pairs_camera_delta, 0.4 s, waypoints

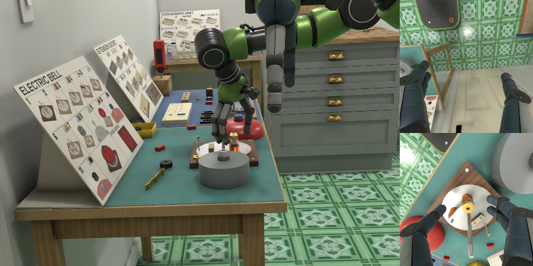R 89 1 1207, 6 95 30, -71 25 -66, 75, tips 0 -47 146, 12 45 147, -12 46 147. L 107 -62 648, 6 95 29, -22 30 -93, 126, tips 0 75 145, 12 -74 147, -12 -74 147. Base. Camera 1255, -6 -95 -30

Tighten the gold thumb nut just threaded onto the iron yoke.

R: position x=-2 y=+1 z=-8 rotation rx=-0.4 ry=-0.1 rz=+0.3 grip=+10 thumb thumb_x=+0 thumb_y=-5 thumb_z=+0 index index_x=+0 index_y=+5 index_z=-1 middle middle_x=+0 middle_y=+5 middle_z=-1 | L: position x=+0 y=+0 z=+0 | base forward=+0 left=+0 turn_left=+0.0
